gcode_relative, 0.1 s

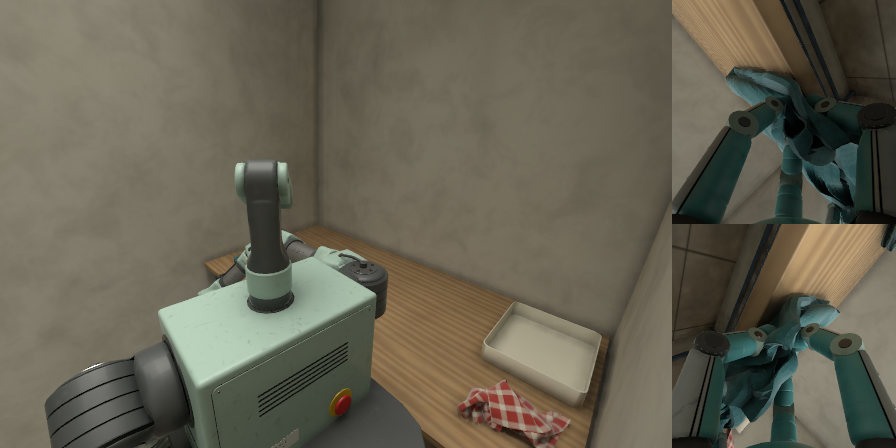R 560 -270 832, 7 -84 -54, 5 -54 84, 5, tips 0 -15 144, 8 4 142, -8 4 142. L 351 -282 833, 7 -84 -54, -4 54 -84, 17, tips 0 28 144, 7 8 146, -6 9 146. Base. Camera -336 186 1531, 71 -61 -36, -65 -76 2

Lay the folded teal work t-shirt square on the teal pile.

T1 G91 G1 X0.2 Y-1.3 Z7.3 A0.4 B0.1 C0.0 S12.6
T2 G91 G1 X0.1 Y-1.9 Z7.0 A0.5 B-0.1 C0.0 S40.6
